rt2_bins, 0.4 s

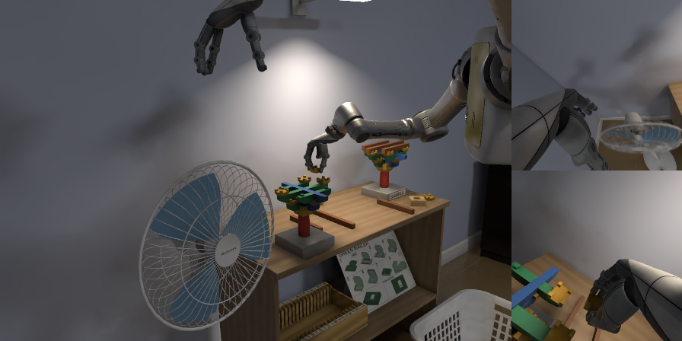R 575 -377 251, 10 6 -99, 86 -52 5, 29, tips 15 28 134, 26 73 135, 7 73 135, -11 47 60. L 600 270 629, 0 0 -100, -100 0 0, 104, tips 9 10 133, 25 -112 135, 6 -113 135, -11 -113 131. Base. Camera 272 1029 629, 35 -90 -26, -94 -35 -5

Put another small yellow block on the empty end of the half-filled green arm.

0 160 190 141 127 128 123 220 128 128 128 128 128 128 128 128 128 128 128 128 128 128 128 128 128 128 0 128 128 128 128 128 128 128 128 128 128 128 128 128 128 128
